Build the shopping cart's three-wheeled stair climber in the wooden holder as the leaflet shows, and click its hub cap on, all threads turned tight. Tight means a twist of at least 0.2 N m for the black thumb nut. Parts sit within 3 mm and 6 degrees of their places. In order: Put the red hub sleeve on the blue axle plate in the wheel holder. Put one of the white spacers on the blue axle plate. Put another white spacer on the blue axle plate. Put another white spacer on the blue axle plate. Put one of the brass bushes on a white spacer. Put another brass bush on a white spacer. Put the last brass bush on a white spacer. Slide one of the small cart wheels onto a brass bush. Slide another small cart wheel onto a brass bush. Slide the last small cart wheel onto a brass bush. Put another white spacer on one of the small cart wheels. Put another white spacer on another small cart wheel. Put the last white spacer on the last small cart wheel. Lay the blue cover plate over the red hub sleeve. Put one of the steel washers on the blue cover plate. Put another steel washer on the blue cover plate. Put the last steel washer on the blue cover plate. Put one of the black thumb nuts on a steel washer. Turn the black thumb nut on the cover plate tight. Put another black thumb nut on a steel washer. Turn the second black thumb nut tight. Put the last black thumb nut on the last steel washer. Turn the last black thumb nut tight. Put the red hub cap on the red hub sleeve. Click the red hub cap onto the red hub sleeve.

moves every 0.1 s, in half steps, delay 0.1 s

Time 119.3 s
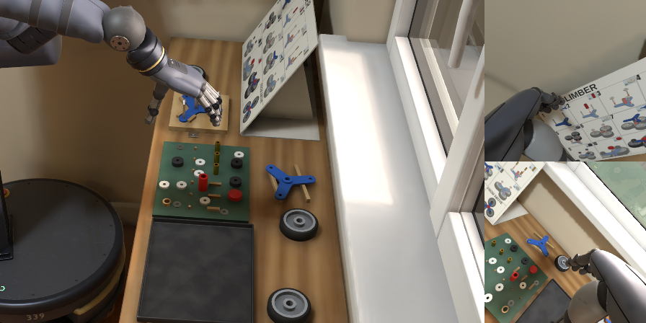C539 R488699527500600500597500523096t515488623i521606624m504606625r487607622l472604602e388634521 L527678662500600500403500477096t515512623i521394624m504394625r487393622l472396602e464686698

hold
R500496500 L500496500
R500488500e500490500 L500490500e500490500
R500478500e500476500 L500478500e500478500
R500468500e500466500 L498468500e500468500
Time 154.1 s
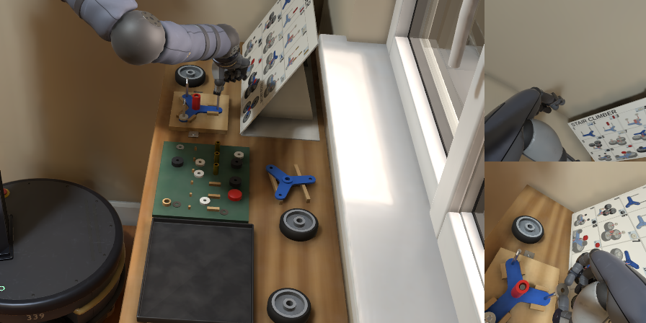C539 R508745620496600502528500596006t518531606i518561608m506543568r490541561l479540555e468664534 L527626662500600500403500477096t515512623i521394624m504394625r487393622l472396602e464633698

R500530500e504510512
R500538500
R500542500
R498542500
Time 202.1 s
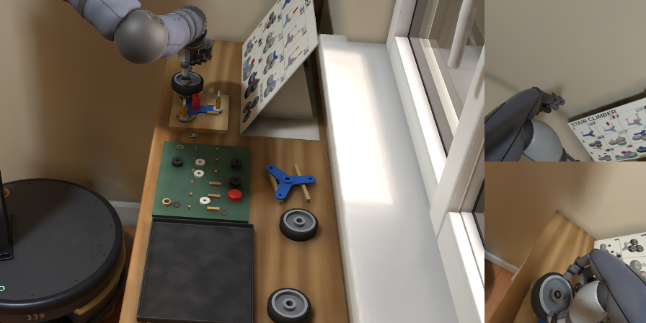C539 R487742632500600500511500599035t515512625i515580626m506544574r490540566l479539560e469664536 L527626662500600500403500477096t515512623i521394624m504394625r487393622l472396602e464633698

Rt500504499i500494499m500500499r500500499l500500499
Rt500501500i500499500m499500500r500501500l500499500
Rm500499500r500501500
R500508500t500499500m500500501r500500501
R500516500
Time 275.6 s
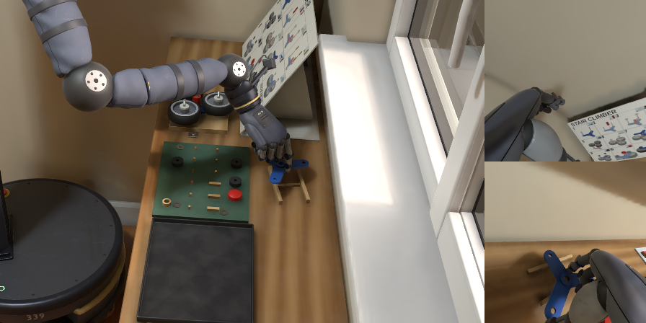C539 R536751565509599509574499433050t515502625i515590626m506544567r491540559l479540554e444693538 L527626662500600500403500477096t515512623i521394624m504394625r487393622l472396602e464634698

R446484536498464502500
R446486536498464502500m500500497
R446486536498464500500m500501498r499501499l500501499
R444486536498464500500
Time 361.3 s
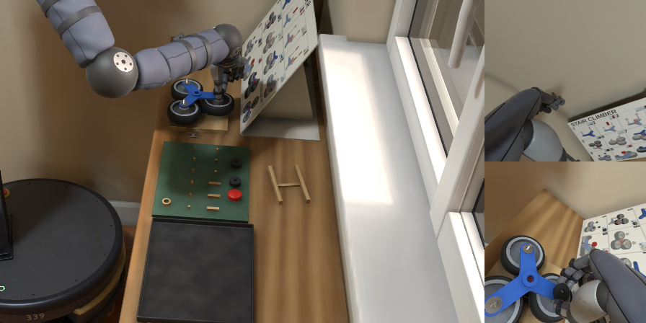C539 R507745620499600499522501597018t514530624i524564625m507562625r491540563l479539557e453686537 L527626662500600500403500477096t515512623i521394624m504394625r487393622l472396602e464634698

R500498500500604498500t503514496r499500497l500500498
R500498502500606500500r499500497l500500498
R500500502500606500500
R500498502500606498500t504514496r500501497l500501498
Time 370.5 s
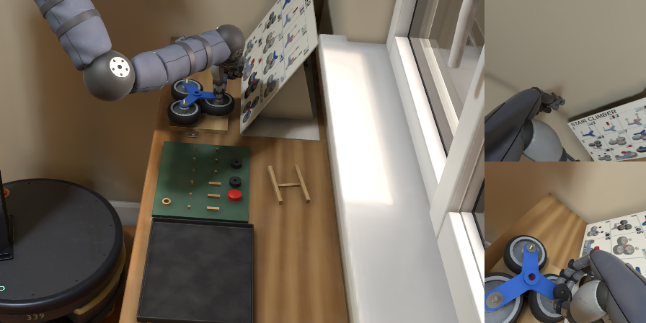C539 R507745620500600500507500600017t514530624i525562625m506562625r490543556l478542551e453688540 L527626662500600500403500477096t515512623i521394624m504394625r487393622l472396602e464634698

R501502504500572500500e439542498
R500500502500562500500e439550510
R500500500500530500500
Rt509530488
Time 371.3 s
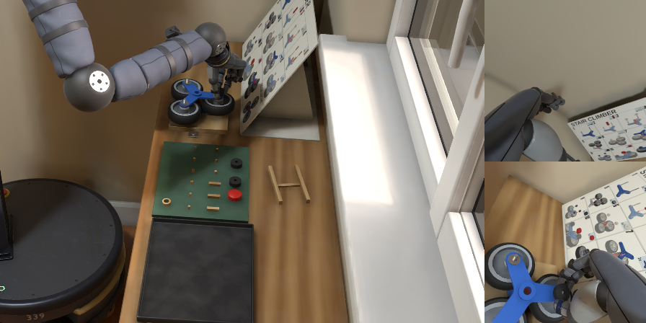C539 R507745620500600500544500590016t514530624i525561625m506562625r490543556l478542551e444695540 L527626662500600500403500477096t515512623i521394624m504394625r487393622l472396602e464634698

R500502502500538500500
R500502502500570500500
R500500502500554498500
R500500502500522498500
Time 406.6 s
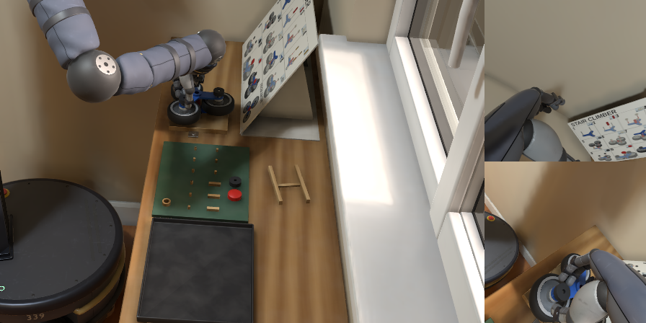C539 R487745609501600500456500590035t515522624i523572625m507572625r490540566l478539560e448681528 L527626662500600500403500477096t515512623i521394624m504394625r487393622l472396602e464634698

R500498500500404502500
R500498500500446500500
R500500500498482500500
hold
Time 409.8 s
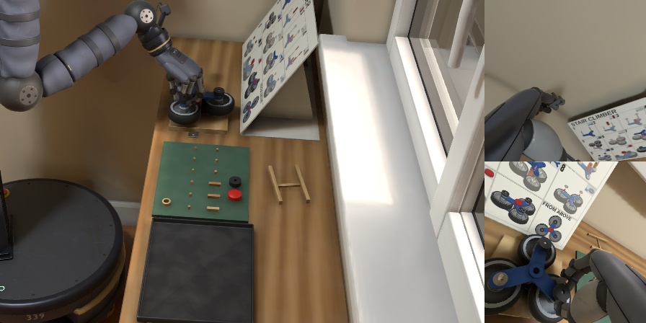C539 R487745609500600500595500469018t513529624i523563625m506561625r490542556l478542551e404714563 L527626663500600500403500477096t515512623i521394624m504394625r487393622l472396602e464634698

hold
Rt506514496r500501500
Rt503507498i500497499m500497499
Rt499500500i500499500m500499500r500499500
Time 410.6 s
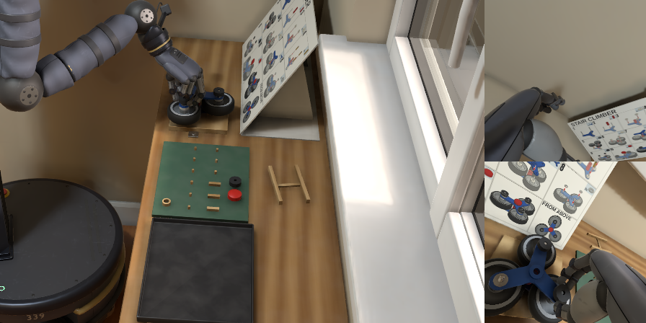C539 R487745609500600500595500469023t513526624i523565625m506564625r490542556l478542551e404714563 L527626662500600500403500477096t515512623i521394624m504394625r487393622l472396602e464634698

Rt501495500i500505500m500507500r500497503l501497503
Rt501498500r500499506l501498505
Ri500502500
Rr500499503l500500502
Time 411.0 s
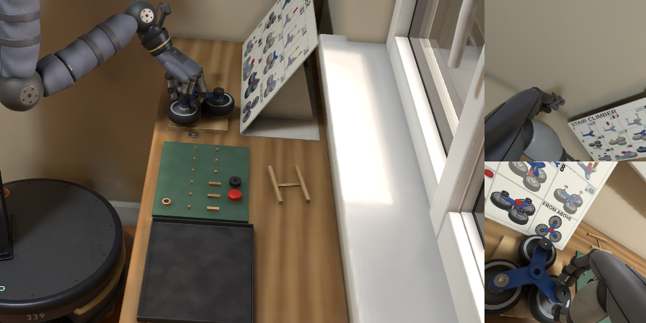C539 R487745609500600500595500469034t514522624i524571625m506571625r490540561l479539555e404714563 L527626662500600500403500477096t515512623i521394624m504394625r487393622l472396602e464634698

R500500500500476500500t501500500r500500502l500500502
R500500500500432500500r500500502e521472406
R500500498500402500500r500501503
R499500496500390500500r500500502l501500502
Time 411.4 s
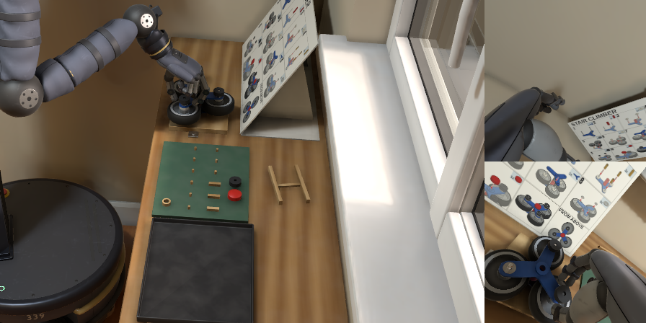C539 R487745609500600500600500501034t515522624i524572625m506572625r490540564l478539557e406712555 L527626663500600500403500477096t515512623i521394624m504394625r487393622l472396602e464634698

R500500500502388500500
R500500502502388502500r500500501l500500502
R500498500502394502500l500500501
R502496498502402500500
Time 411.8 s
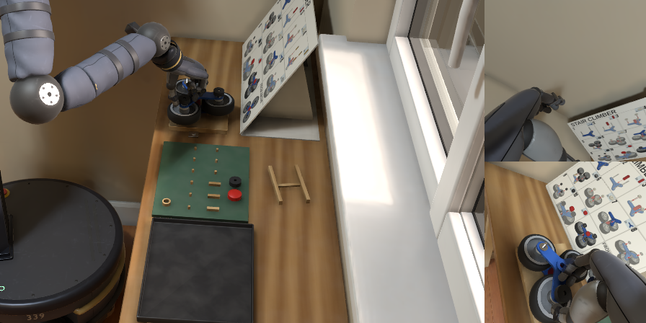C539 R487745609500600499568501573034t515522624i524572625m506572625r490540566l479539559e422695529 L527626662500600500403500477096t515512623i521394624m504394625r487393622l472396602e464634698

R502496498502406500500
R502498498502408502500
R502498500502408502500
R500498502502402502500
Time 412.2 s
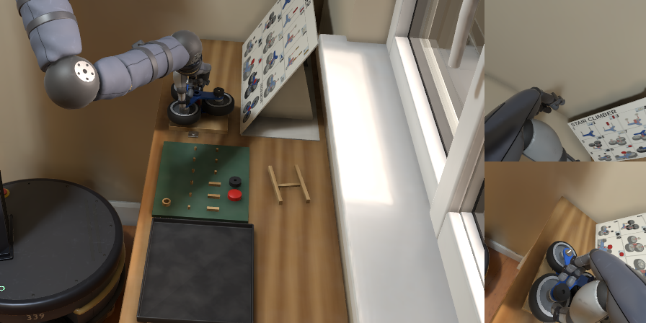C539 R487745609500600499506501600034t515522624i524572625m506572625r490540566l479539560e440682523 L527626662500600500403500477096t515512623i521394624m504394625r487393622l472396602e464634698

R500498502500394500500
R500498502500390500500
R500500502500390502500
R500500500500420502500
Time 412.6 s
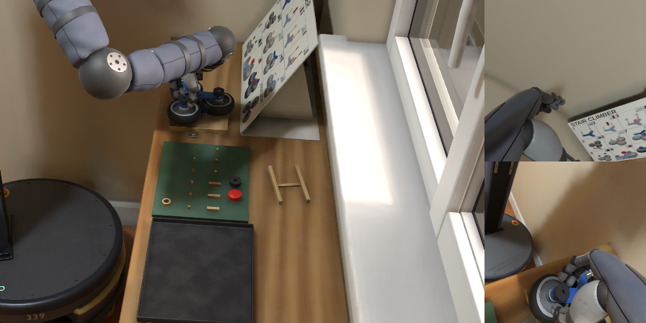C539 R487745609501600500435500576034t515522624i524572625m506572625r490540566l479539560e453683533 L527626662500600500403500477096t515512623i521394624m504394625r487393622l472396602e464634698

R500498500498464500500
hold
hold
hold
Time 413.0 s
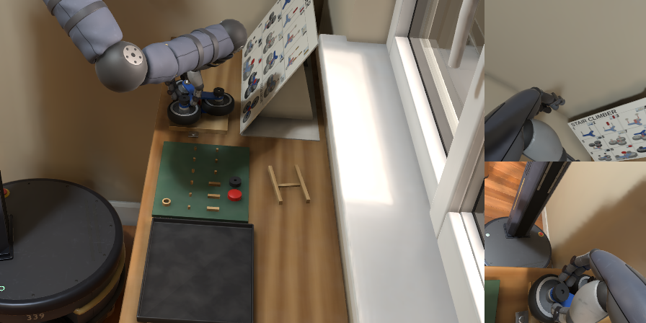C539 R487744609500600500417500556034t515522624i524572625m506572625r490540566l479539560e459683540 L527626662500600500403500477096t515512623i521394624m504394625r487393622l472396602e464634698

hold
R500500502500470500500t500504500i500495500m500496500
R500500500500438500500
R500500502500426502500i500495500m500496500
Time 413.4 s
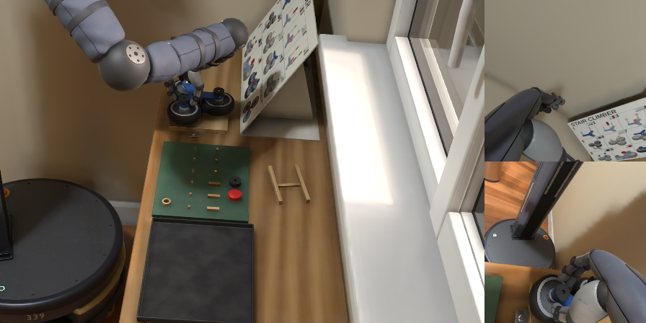C539 R487745609500600500410500544030t515524624i524569625m506570625r490540566l479539560e460683542 L527626662500600500403500477096t515512623i521394624m504394625r487393622l472396602e464634698

R500502502500426502500t500503500i500495500m500496500
R500500502500424500500i500495500m500496500e534488544
R500500500500438500500t500503500i500498500m500496500e537474531
R502500500500502500500t500503500i500501500m500495500
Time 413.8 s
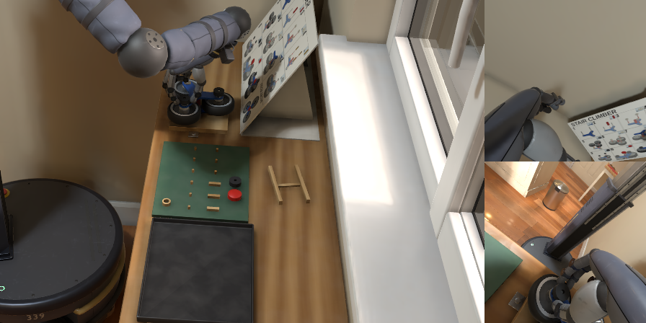C539 R487745609500600500400500490022t515527624i524565626m506565625r490540566l479539560e468682552 L527626662500600500403500477096t515512623i521394624m504394625r487393622l472396602e464634698

R500500500500570500500t500499500i500498500m501500500
R500500498500604500500t500504499i499495499m500497499r500500499l500500499
R500500498500610500500t501509498i499492498m500496498r500500497l501500497
R500500500500610500500t501513496i499492497m499494497
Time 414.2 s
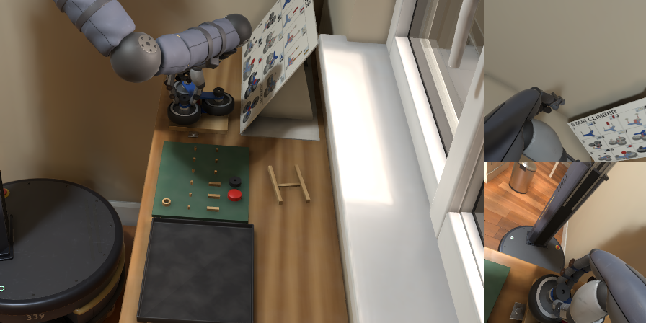C539 R487745609500600500408500538020t514528624i524564626m506563625r490540566l479539559e465681546 L527626662500600500403500477096t515512623i521394624m504394625r487393622l472396602e464634698

R500500500500612500500t502512497i499493498r500500497l501501497
R500500500502612500500t503513497i499492498m500494498r500500497l501500497
R500498500502610498500r500500497l500500498
R498498500500608498500r500500497l500500498
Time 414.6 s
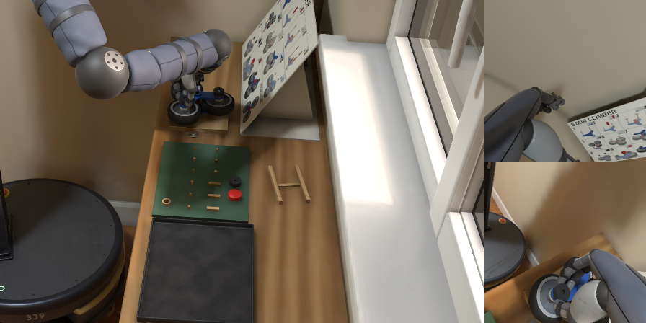C539 R487745609500600500464500593018t514529624i524563625m506562625r490540562l479539555e452681530 L527626662500600500403500477096t515512623i521394624m504394625r487393622l472396602e464634698

R498500502502606500500r500500497l500500498e422514464
R499500504502602500500e398556492
R498500502500600498500r500501498l500501498e393574517
R498500502498604498500
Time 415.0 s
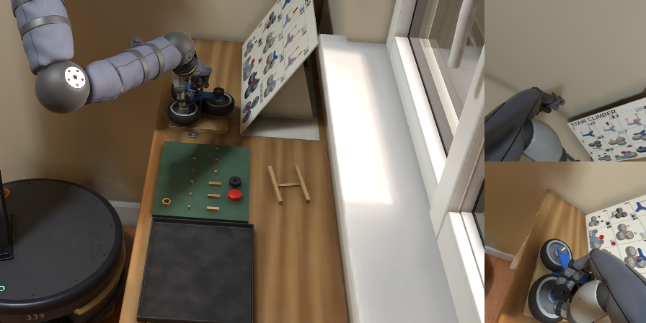C539 R487745609500600500539500592018t514529624i524562625m506562625r490540559l479539553e435684523 L527626662500600500403500477096t515512623i521394624m504394625r487393622l472396602e464634698

R498500502500608500500e395590571
R500500502500612498500t504514496r500501499l500501499
R500500502498612498500
R500500502498612500500
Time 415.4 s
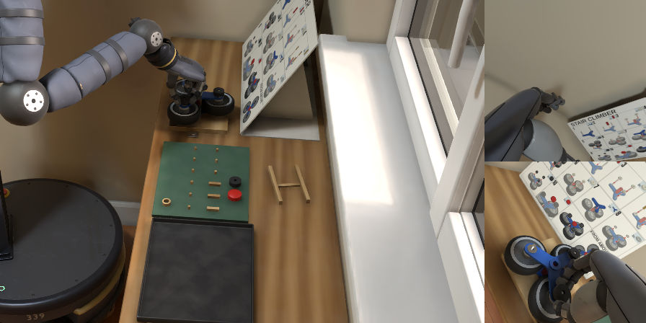C539 R487745609500600501593499537018t513529624i524562625m506562625r490541557l478541551e413702536 L527626662500600500403500477096t515512623i521394624m504394625r487393622l472396602e464634698

R500500502498612500500t505514496r499501499l500501500e452556650
R498500502498580500500e484530601
R499500504498536500500
R500502502
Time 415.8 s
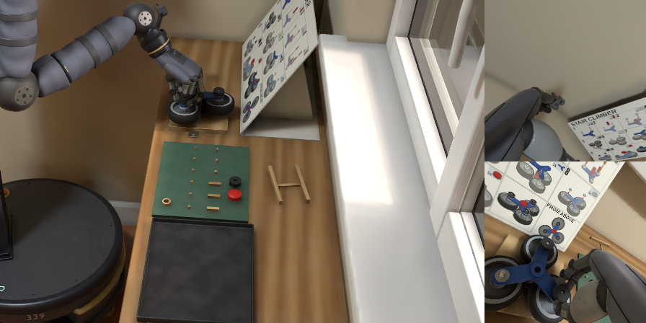C539 R487745609501600501596499473018t514529624i524562625m506562625r490542556l478542551e402714562 L527626663500600500403500477096t515512623i521394624m504394625r487393622l472396602e464634698

hold
hold
Rt504511497i498494498m500497499r500501499
Rt502505499i499497499m500498499r500501500
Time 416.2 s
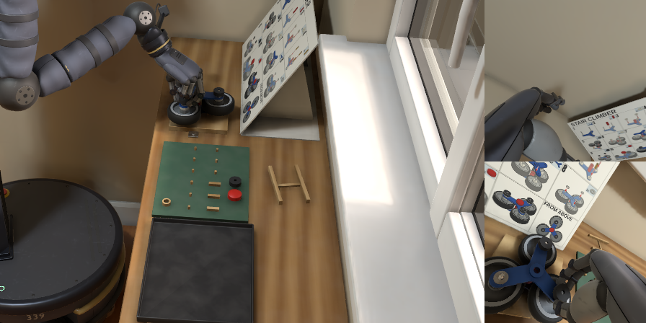C539 R487745609500600500596500472018t514529624i524562625m506562625r490542556l478542551e402714564 L527626662500600500403500477096t515512623i521394624m504394625r487393622l472396602e464634698

Rt500499500i501500500m500500499r500499500
Rt500499500i501501500m500501500r500499500
Rt500498500i500503500m500503500
Rt501497500i500504500m500504500
Rt501493500i500508500m500509500r500499502l500499502
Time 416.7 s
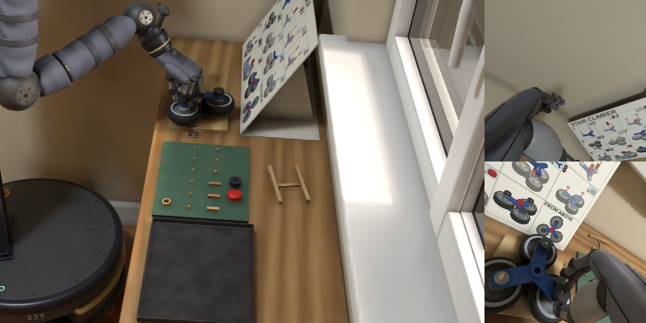C539 R487745609500600500596500472023t514526624i524565626m506564625r490542556l478542551e403714564 L527626662500600500403500477096t515512623i521394624m504394625r487393622l472396602e464634698

Rt501495500i500506500r500499504l500499503
Rt500498500i499504500m500504501l501498505
Rr500499506l500499503
Rt500501500l501498503
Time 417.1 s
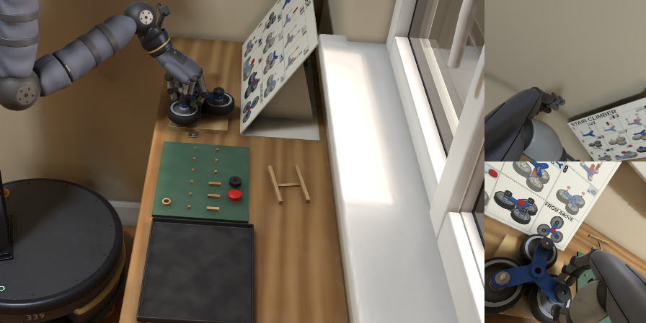C539 R487745609500600500596500472035t515521624i524572626m506572625r490541560l478540555e403714564 L527626662500600500403500477096t515512623i521394624m504394625r487393622l472396602e464634698

R500500500500472500500r500500504l501499503
R500500500500426500500r500500502
R500500498500396500500r500500502l500500502e549446356
R500500498500388500500
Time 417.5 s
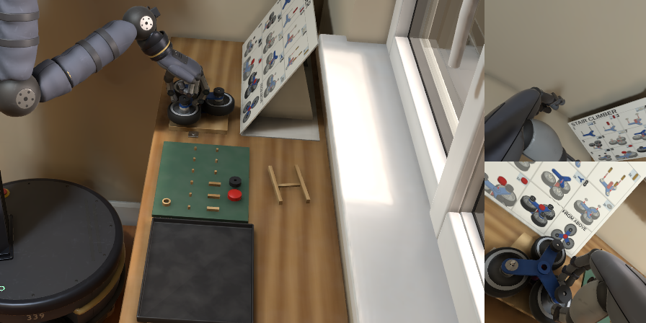C539 R487745609500600500600500506034t515522624i524572626m506572626r490540565l479539558e405712555 L527626663500600500403500477096t515512623i521394624m504394625r487393622l472396602e464634698

R500498498500386500500
R498498500502386502500
R498498500502392502500
R500498498502400500500
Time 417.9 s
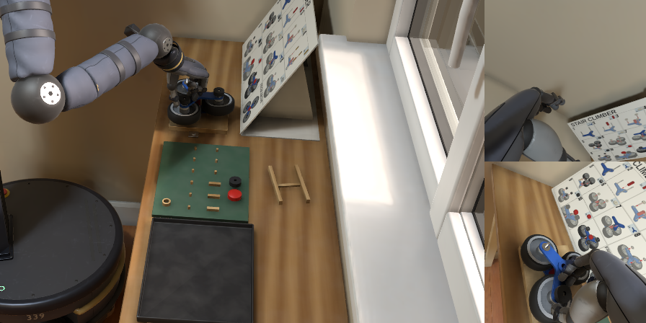C539 R487745609500600499563501578034t515522624i524572626m506571626r490540566l478539559e423694528 L527626662500600500403500477096t515512623i521394624m504394625r487393622l472396602e464634698

R501498496502404500500
R501498496502404502500
R502500500502402502500
R500500502502396502500
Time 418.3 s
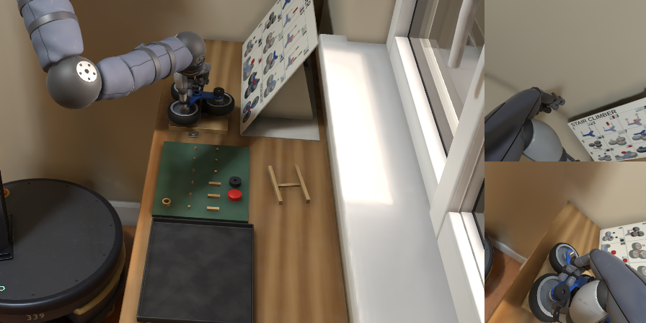C539 R487745609501600500497500600034t515522624i524572626m506571626r490540566l478539559e441682523 L527626662500600500403500477096t515512623i521394624m504394625r487393622l472396602e464634698

R500498502500394502500
R500496502500428502500
hold
R498500498500494500500
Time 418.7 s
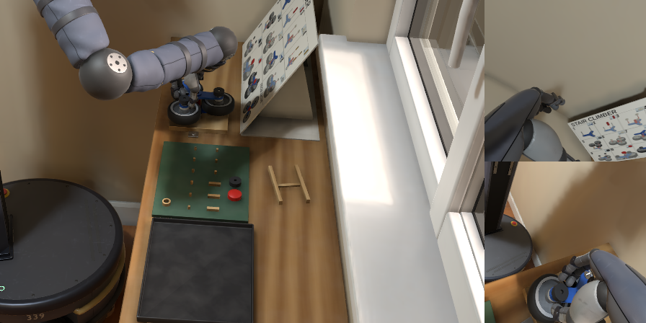C539 R487745609500600501441499581034t515522624i524572626m506571626r490540566l478539559e453683534 L528626663500600500403500477096t515512623i521394624m504394625r487393622l472396602e464634698

R498500498
hold
R500500500498496500500t500503501i500496500m500496500
R500502502498460500500t500504501i500494500m500494500
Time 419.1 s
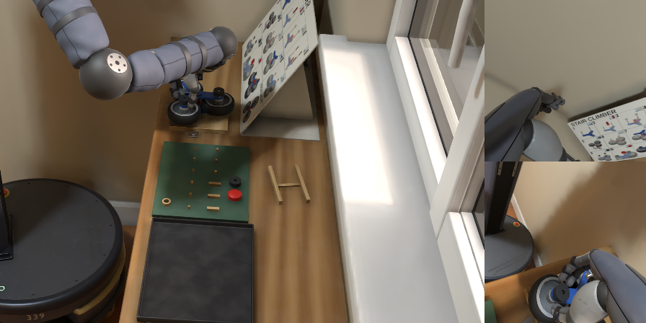C539 R487745609500600501440499580034t515522624i524572626m506571626r490540566l478539559e453684534 L527626662500600500403500477096t515512623i521394624m504394625r487393622l472396602e464634698

R500500500500416500500t500505500i500494500m500494500
R500500500500392500500t500507500i500494500m500494500
R500500500498398500500t500506500i500494500m500494500
R500498500498466500500t500501500i500494500m500494500
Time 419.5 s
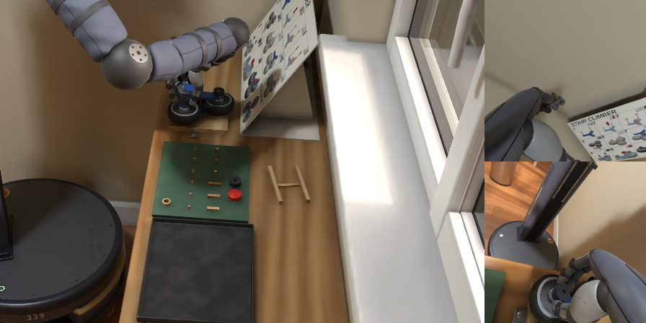C539 R487745609500600501405500533021t515528625i524564626m506564626r490540566l478539559e461684544 L527626662500600500403500477096t515512623i521394624m504394625r487393622l472396602e464634698

R498498500498548500500t500504499i500497499m500498499
R500500498500592498500t501510497i499495498m500497498r500501498l501500499
R499500496500600500500t502517495i498494497m499495497r500500497l501500497
R500500498500602500500t503516495r500500497e442492429
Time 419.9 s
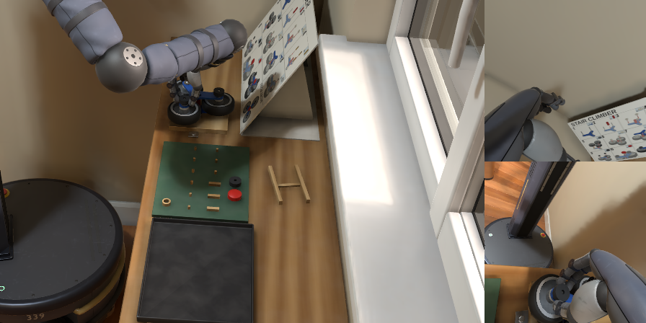C539 R487745609500600499421501561019t514529625i524563626m507562626r490540565l479539559e459684541 L527626662500600500403500477096t515512623i521394624m504394625r487393622l472396602e464634698

R500500500500602500500t504516496i499491498m500492497r500500497l501500497
R498498500500602500500r500500497
R498498500500602500500r500500497l501501498
R498500500502602500500i498491497r500500497l500500498e434500461
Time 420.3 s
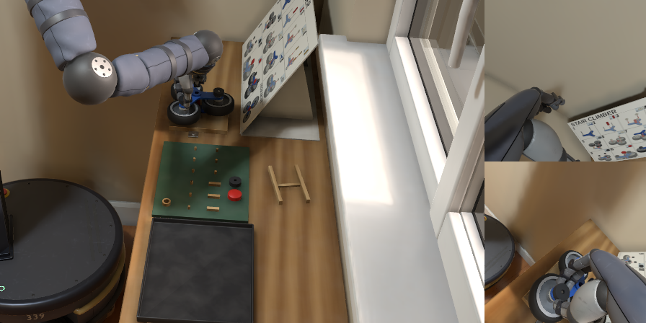C539 R487745609499600499484501599018t514529625i524563626m507562625r490540561l479539555e447682528 L527626663500600500403500477096t515512623i521394624m504394625r487393622l472396602e464634698

R496500503502600498500e411538486
R496500503500602498500t504516495m499493497r500501497l500500498e399564512
R498500502500604500500
R498500502500602500500e400580562
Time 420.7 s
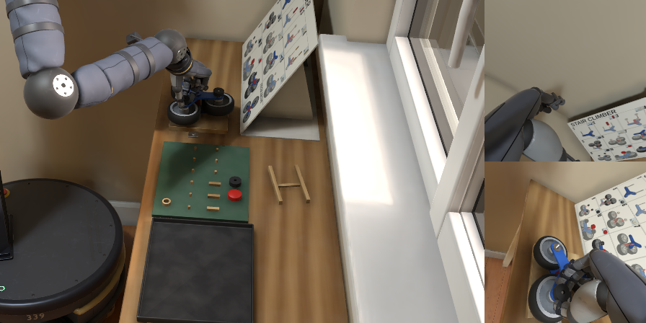C539 R487745609499600500555501584017t514529625i524562626m506561625r490540558l479539553e430689524 L528626662500600500403500477096t515512623i521394624m504394625r487393622l472396602e464634698

R498498502500602498500r500501499l500501499
R498500502498604498500
R498500502498598500500
R498498502498566500500m500494498r499501499l500501499
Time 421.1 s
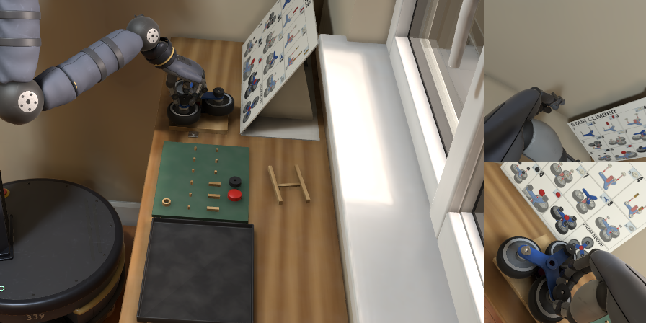C539 R487745609499600501597501525017t514529624i524562625m506561625r490541557l479540551e410705541 L527626662500600500403500477096t515512623i521394624m504394625r487393622l472396602e464634698

hold
hold
R500500502500500500500
Rt504513497i499493498m500495498r500501500
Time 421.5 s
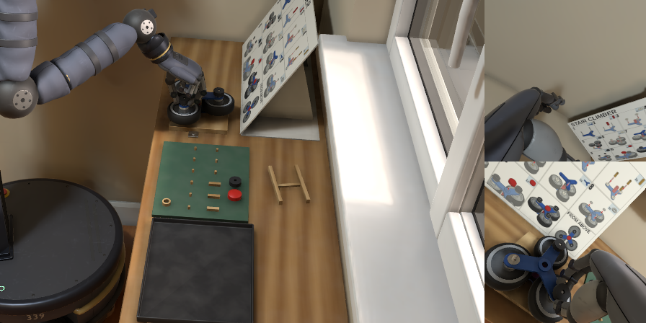C539 R487745609499600500600501505017t514529624i524562626m506561625r490542556l478541551e404711553 L527626662500600500403500477096t515512623i521394624m504394625r487393622l472396602e464634698

Rt502505499i500497499m500498499
Rt500499500i500501500m500501500r500499500
Rt500498500i500502500m500502500r500499500
Rt500497500i500503500m500503500
Rt500497500i500504500m500504500
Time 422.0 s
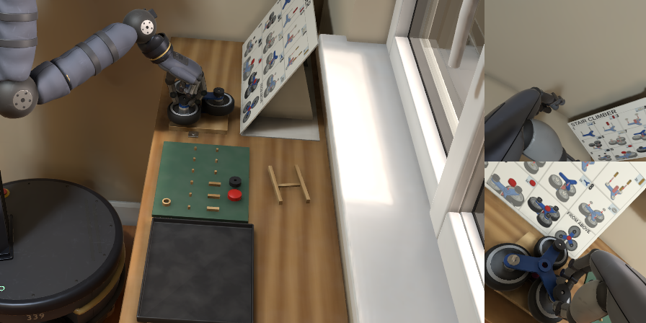C539 R487745609499600501600501505021t513527625i524564626m506563626r490542556l478541551e404711553 L527626662500600500403500477096t515512623i521394624m504394625r487393622l472396602e464634698

Rt501494500i500508500m500509500r500498502l500500503
Rt501496500m500507500r500499506l500499503
Ri500504500l501498506
Rt501500500r500500504l500499503
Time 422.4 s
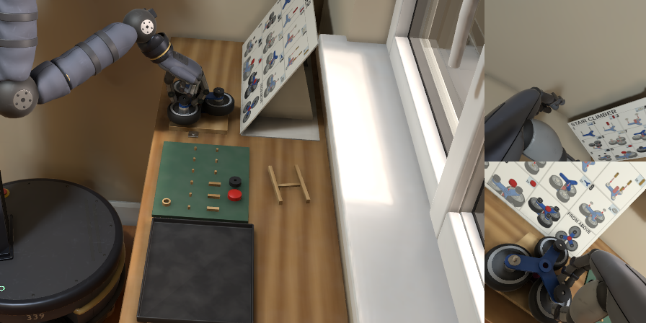C539 R487745609499600501600501505034t514522625i524571626m506571625r490540559l478541553e404711553 L527626662500600500403500477096t515512623i521394624m504394625r487393622l472396602e464634698

R498500500500496500500r500500502
R500500500500466500500r500500502l500500502
R500500500500428500500r500500502
R500498498500408500500r500500502
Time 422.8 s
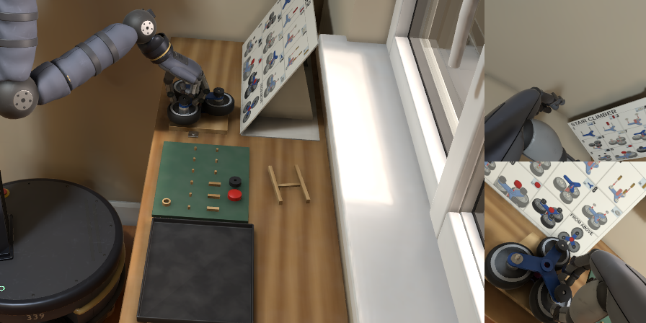C539 R487745609499600500599501515035t515521625i524572626m506572626r490540563l478540556e406709549 L527626663500600500403500477096t515512623i521394624m504394625r487393622l472396602e464634698

R500500498500404500500r500500502l501500502
R500500500502404500500
R500498500502404502500
R500498498502404502500
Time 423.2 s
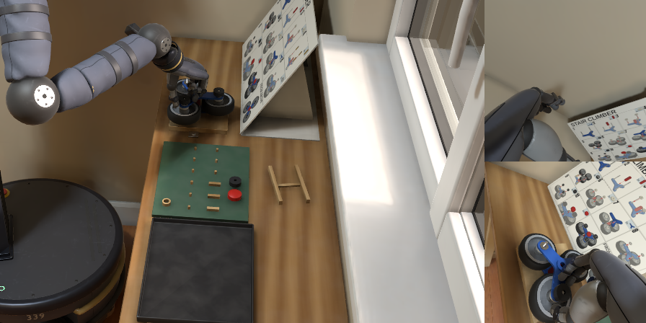C539 R487745609500600499567501574035t515522625i524572626m506572626r490540566l479539559e422694528 L527626662500600500403500477096t515512623i521394624m504394625r487393622l472396602e464634698

R502498498502404500500e578458491
R502498498502404500500
R500498500502404502500
R500498502500404502500
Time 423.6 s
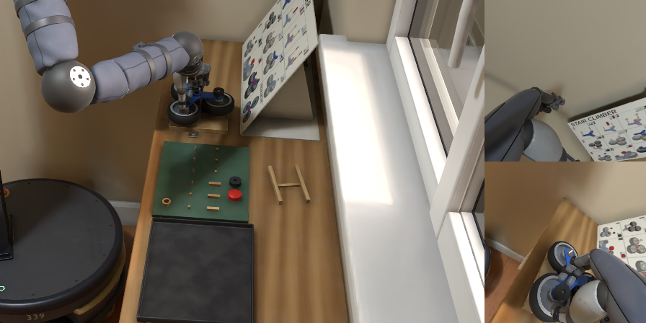C539 R487745609500600499503501600035t515522625i524572626m506572626r490540566l479540559e439685525 L527626662500600500403500477096t515512623i521394624m504394625r487393622l472396602e464634698

R500498502500408502500
R500498502500438500500
R500498502500476500500
R498500500
